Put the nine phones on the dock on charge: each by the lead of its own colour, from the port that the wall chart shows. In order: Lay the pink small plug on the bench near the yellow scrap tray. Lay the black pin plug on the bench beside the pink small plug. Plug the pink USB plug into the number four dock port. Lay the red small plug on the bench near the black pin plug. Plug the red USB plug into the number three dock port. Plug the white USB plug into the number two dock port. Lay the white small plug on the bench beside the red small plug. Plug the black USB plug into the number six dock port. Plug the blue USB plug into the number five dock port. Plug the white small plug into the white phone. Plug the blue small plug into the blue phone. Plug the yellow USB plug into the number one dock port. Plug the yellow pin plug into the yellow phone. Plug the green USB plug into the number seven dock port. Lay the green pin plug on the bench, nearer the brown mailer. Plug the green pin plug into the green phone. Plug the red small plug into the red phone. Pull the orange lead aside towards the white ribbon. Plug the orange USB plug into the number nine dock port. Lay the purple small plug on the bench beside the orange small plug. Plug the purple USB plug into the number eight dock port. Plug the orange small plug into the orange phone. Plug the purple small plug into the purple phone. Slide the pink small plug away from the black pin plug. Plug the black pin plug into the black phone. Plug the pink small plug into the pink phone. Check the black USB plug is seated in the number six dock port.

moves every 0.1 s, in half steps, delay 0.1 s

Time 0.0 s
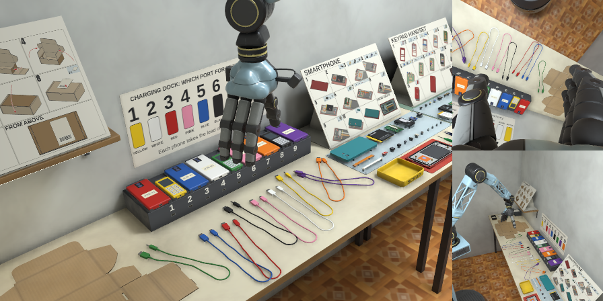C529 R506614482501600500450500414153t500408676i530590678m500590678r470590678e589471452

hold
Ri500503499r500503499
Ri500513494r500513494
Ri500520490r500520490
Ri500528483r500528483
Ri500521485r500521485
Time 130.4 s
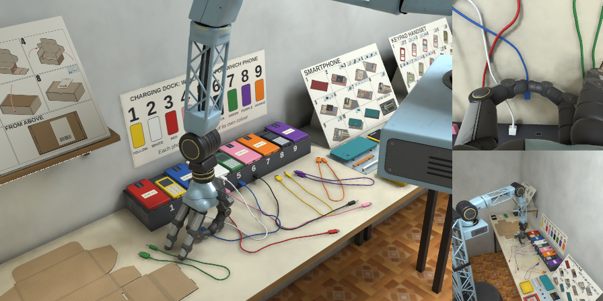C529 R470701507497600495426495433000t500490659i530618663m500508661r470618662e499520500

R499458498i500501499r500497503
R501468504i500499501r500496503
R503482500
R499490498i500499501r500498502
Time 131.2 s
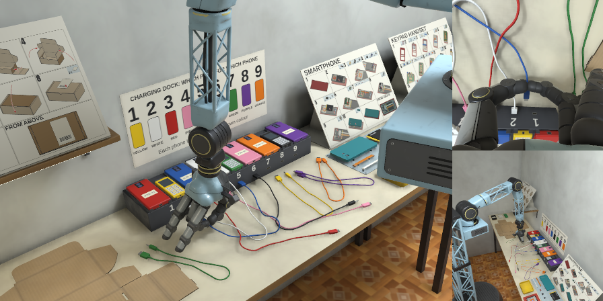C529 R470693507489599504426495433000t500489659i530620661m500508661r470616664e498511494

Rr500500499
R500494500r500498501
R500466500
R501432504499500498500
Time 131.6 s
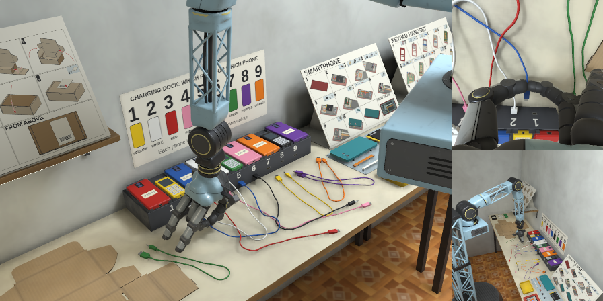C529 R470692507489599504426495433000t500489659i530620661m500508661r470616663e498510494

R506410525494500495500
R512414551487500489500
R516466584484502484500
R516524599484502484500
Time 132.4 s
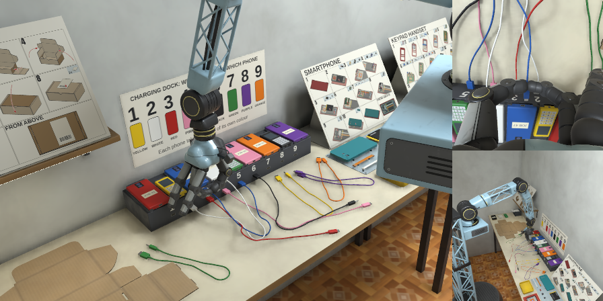C529 R472682529501600492425495434000t500489659i530620661m500508661r470616664e512507511

R497504507
R500502503
hold
R500500500
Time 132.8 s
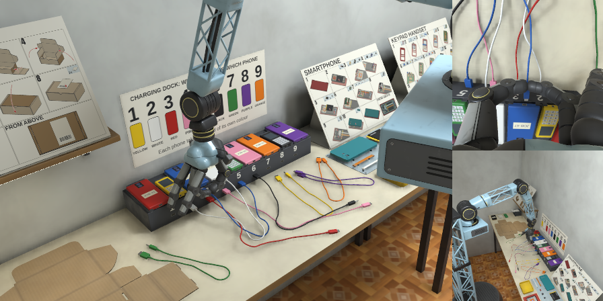C529 R471683531500600492425495434000t500489659i530620661m500508661r470616664e512509512

hold
hold
R496498508503500498500
R490498514507500495500
R489502513
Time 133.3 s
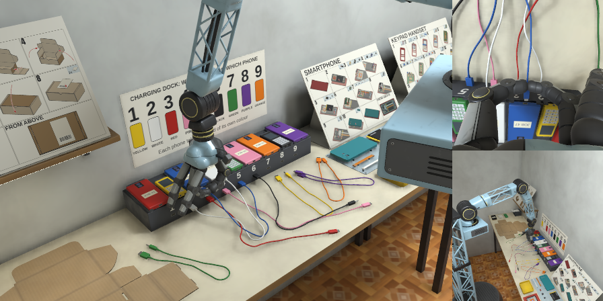C529 R471683532502600495425498434000t500489659i530620661m500508661r470616664e510509510

R493506510
R497506510
R496506508
R492502506t500505497m500492496
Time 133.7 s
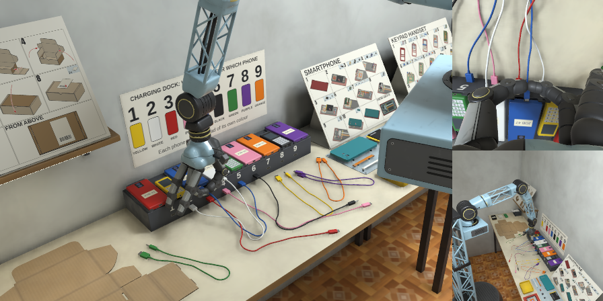C529 R470684534502600495425499434000t500489659i530620661m500508661r470616664e510511510

R491498509i500499500m500493496r500499501
R490494510
R490494510i500499501m500492495r500498501
Rt500506496i500495504m500491494r500498502
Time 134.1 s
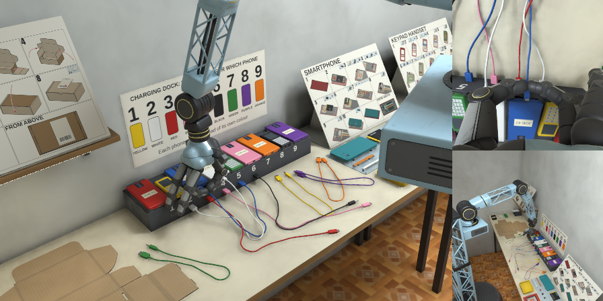C529 R469684535503600495425499434000t500489659i530619662m500508661r470615665e510512510

hold
Rt500507496i500497502m500489494r500497502
Rt500507495i500498501m500489493
Rt500508495i500497502m500488493
Ri500496503m500487492r500498501
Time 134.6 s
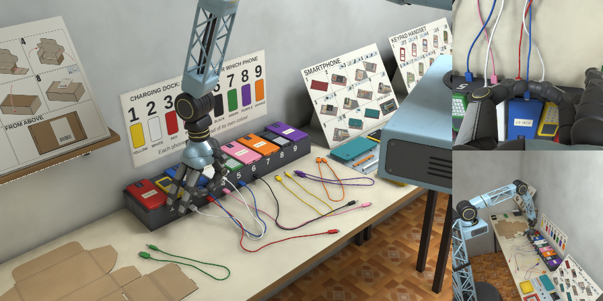C529 R469684535503600495425499434000t500489659i530613666m500508661r470611667e510512510

Rt500509494i500495503r500497502
R490494503502500499500m500486491r500497502
R492492499t500510493i500497502m500485490r500497502
R492492499500500503500t500509494i500497502m500486491r500497502
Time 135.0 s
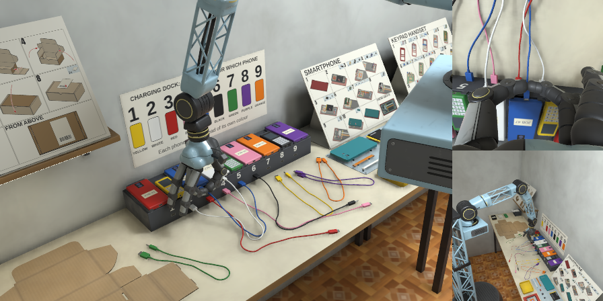C529 R469684534503600495425499434000t500489659i530608669m500508661r470608669e509512509

R494496502498500504500
R495498506502498499500t500510493m500485490
R493500507505498494500
R490498507502500499500t500511493i500498501m500483489r500498501
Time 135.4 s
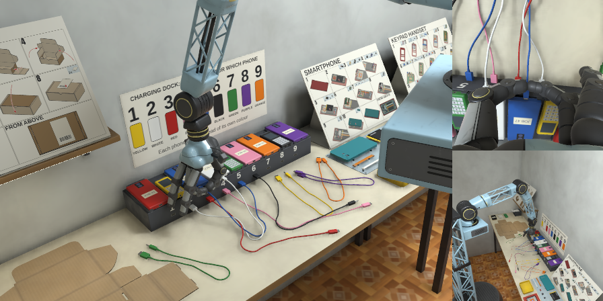C529 R469684534505600496425501434000t500489659i530606671m500508661r470606671e508511508

R490496507497500507500
R491496511498500504500t500512492i500497501m500482488r500497502
R490496510502498499500i500497502m500481487r500497502
hold
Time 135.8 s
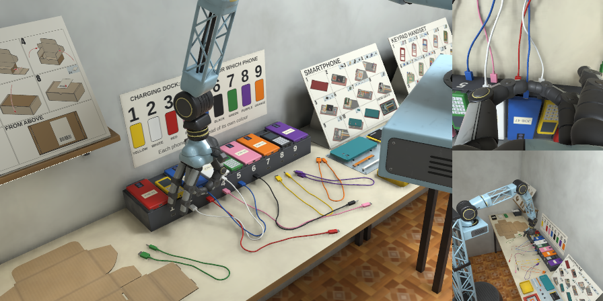C529 R468684535503600495425499434000t500489659i530603672m500508661r470603672e509511509

R492498506503500500500t500513491i500497502m500480486r500496502
hold
Rt500514490m500479485r500496502
Rt500515490i500498501m500478484r500495502
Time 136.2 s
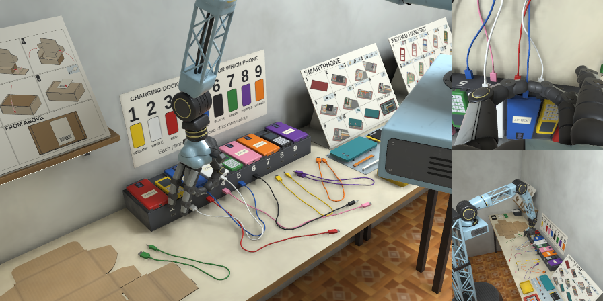C529 R468684535503600496426500433000t500489659i530600674m500508661r470602673e508511509

hold
R495498506498500501500i500497501r500495502
R497500507491498509500
R500502507486494518500i500497501r500496502
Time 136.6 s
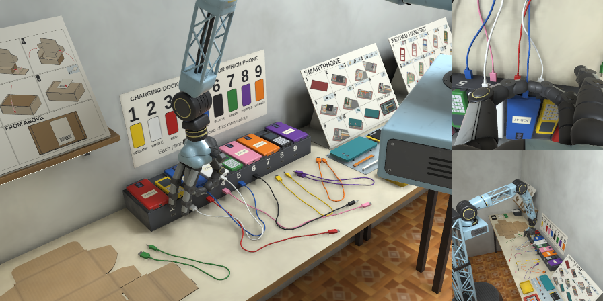C529 R468684535503600495426498433000t500489659i530598675m500508661r470598674e509511509

R500502510479496522500e582514584
R499500508477502523500e586522583
R494500509479510522500
R494498512484516519500
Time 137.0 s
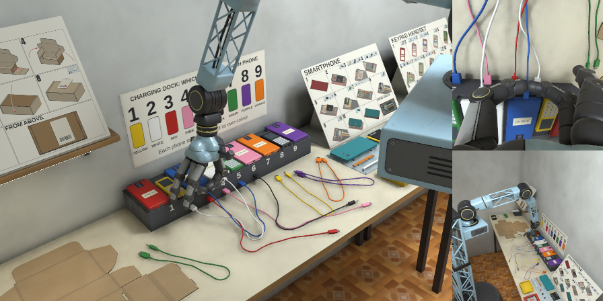C529 R468684535488597481428478434000t500490659i530596676m500508661r470595676e524514524

R492496513491516511500
R489496513497512507500
R489496513
hold
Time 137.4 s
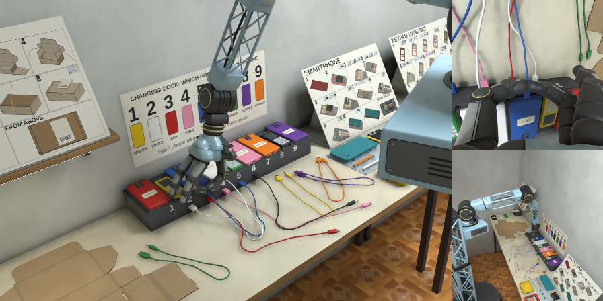C529 R468684535479595477424470443000t500490659i530596676m500508662r470595676e534517532

hold
hold
R498498504
R503500498
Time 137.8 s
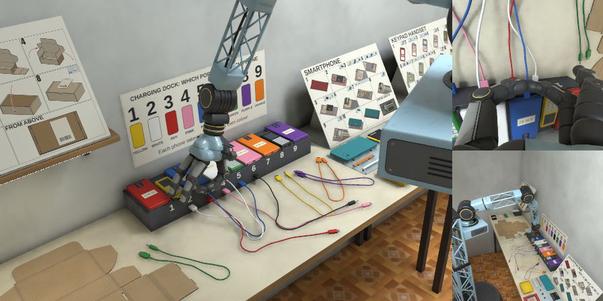C529 R468684535479595477424469443000t500490659i530596676m500508662r470595676e534517533

R504500495
hold
hold
hold
R502500499t500512491i500502499m500480485r500503499
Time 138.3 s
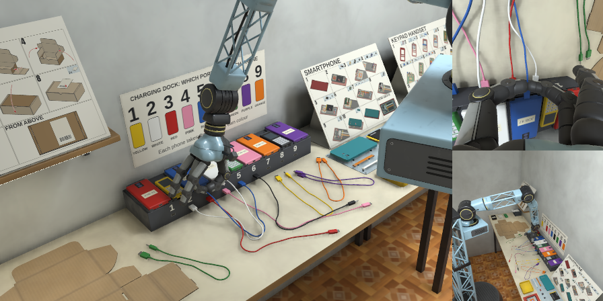C529 R468684535478595478424469443000t500490659i530596676m500508662r470595676e535516533

R503498500t500503495i500513493m500492492r500514493
R503498498t500492498i500521488m500506497r500517491
R505498494t500488500i500518489m500512499r500520487
R509492491t500488501i500516489m500513501r500516489
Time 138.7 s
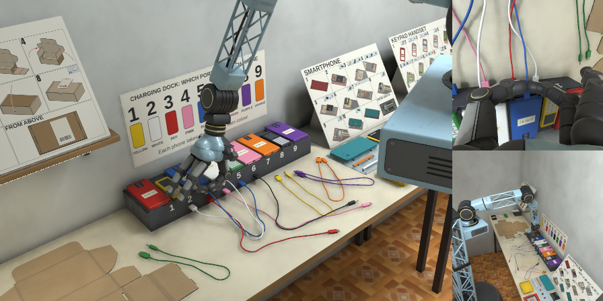C529 R469684534479595478424469443005t500484657i530614666m500512659r470612667e535516533

R510484490t500493500i500511491m500509501r500513490
R522464497504498499500t500497500m500503500
R538450512506496498500
R563462536509492496500m500499500
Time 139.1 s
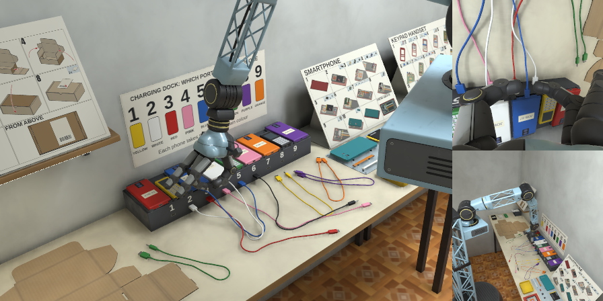C529 R472678533479596480424471441020t500478658i530624658m500521660r470624658e536511532

R584486556513490494500
R591496566515488494500
R590494568515488494500e528474505
R594494566515488494500e525478504
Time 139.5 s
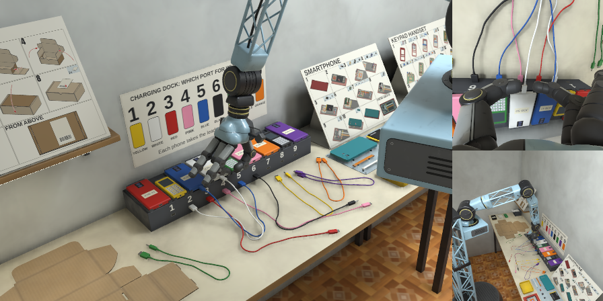C529 R493674547484598489429481432019t500477658i530625657m500520660r470624658e545501534

R592496567515488494500
R591496566517488496500
R590504564517490496500
R579530556512492496500
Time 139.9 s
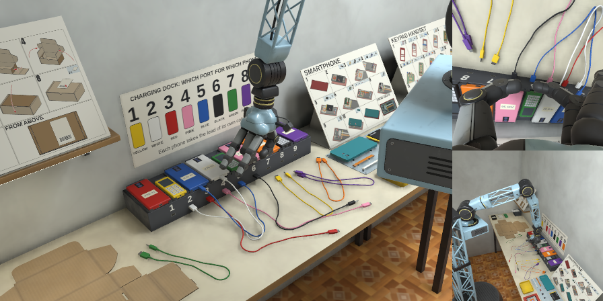C529 R510674560487599498435490425019t500477658i530625657m500520660r470624658e551498535

R561558545508494497500
R540562528506498498500
R518546514
R507526503
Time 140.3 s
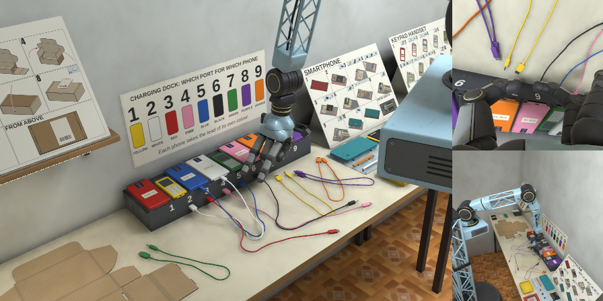C529 R522685569488599502437495422019t500477658i530625657m500520660r470624658e556506541

R503514500
R501506502
hold
hold
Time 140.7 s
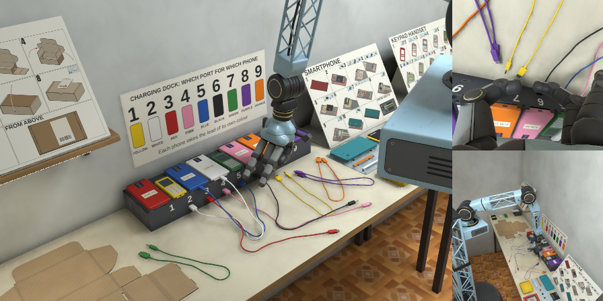C529 R523688569489599503437495422019t500477658i530625657m500520660r470624658e556509542

R511502480502508499500t500502500m500499500
R524506458502518499500t500501499
R536512440502524496500t500504499i500496503m500494498r500499501
R538516436504526495500t500500499i500500499m500500501r500501499
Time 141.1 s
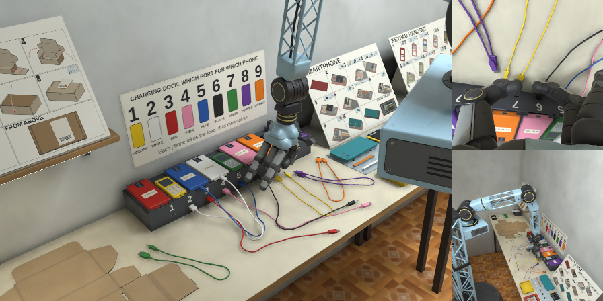C529 R526689563490599505430496428017t500478658i530624657m500519660r470624658e554508540

R526524454502518496500t500503499i500499501m500496498r500499500
R512530479500508497500t500500501i500503498m500501501r500502498
R504536495t500501500i500501500m500498499r500502498
R502538499t500500501m500502501r500503497
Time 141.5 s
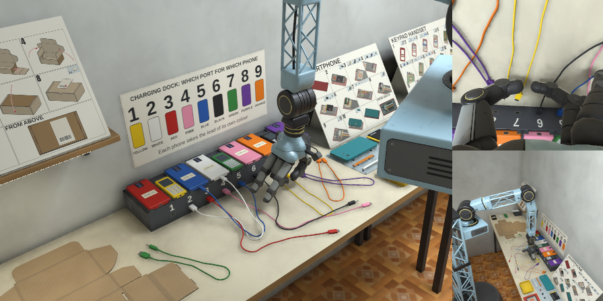C529 R531695555493600507423499437013t500480657i530625657m500516659r470621660e545512538

R500534500r500505496
R502526499
R500516500
R500508500i500500499r500503497
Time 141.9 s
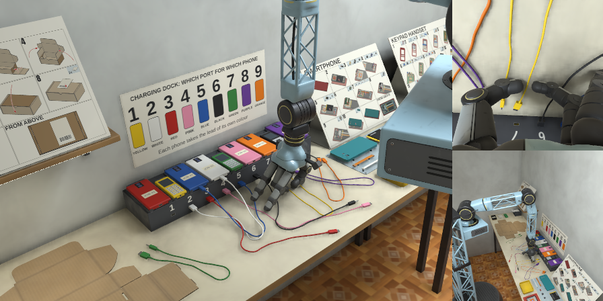C529 R531701555493600507423499437014t500480658i530624657m500517660r470623659e545517539

hold
Ri500501499
R500502497500502500500r500503497
Ri500503497
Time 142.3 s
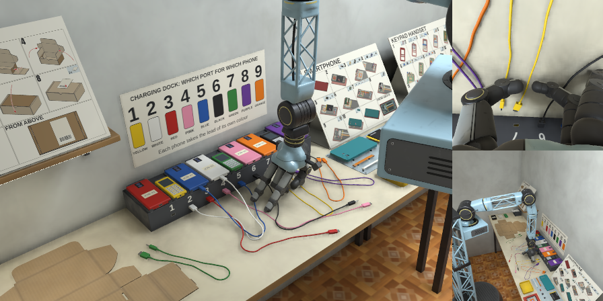C529 R531701555493600507423499437014t500480657i530622659m500518660r470622659e545518539

Ri500503497
hold
Rt500501500m500499500r500502498
Rt500504500i500502498m500496500
hold
R500502500t500504500m500496500r500503497
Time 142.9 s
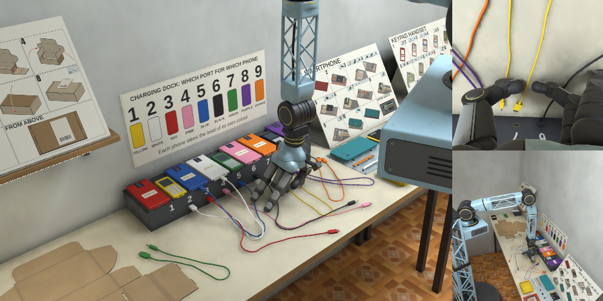C529 R531701555493600507422499437012t500481657i530622659m500517660r470622660e545518539

Rt500503501m500496501
Rt500503501m500496501
Rt500503500m500495500
Rt500504500m500495500
